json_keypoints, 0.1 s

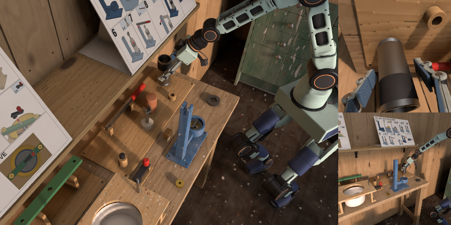R 508 -383 70, 46 -37 -81, 62 78 0, 81. Base. Camera 1025 488 999, -35 -54 -77, -87 49 5
{"arm": {"points": [452.3, -338.7, 166.5, 476.1, -422.4, 69.7, 539.1, -343.4, 69.7]}, "base": [0.0, 0.0, 0.000]}

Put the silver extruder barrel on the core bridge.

{"arm": {"points": [452.2, -338.7, 166.5, 487.0, -408.7, 69.7, 528.2, -357.1, 69.7]}, "base": [0.0, -0.1, 0.000]}
